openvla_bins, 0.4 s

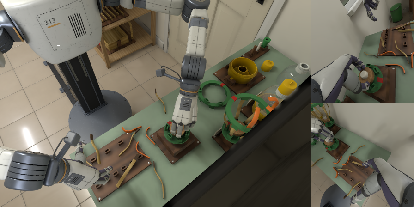R -186 167 644, -4 -17 99, 70 70 14, 96, tips 15 -12 123, 24 105 124, 6 106 125, -10 40 67, -22 39 60. L 82 81 767, 1 58 81, 23 -79 56, 43, tips 15 -16 124, 24 -73 125, 6 -74 125, -10 -40 63, -21 -39 59. Base. Camera 812, 0 -53 -85

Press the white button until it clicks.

128 128 128 128 128 128 255 128 128 128 128 128 128 128 128 128 128 128 128 128 128 128 128 126 126 122 124 130 104 128 127 128 128 128 128 128 128 128 128 128 130 128 128 128 128 128 128
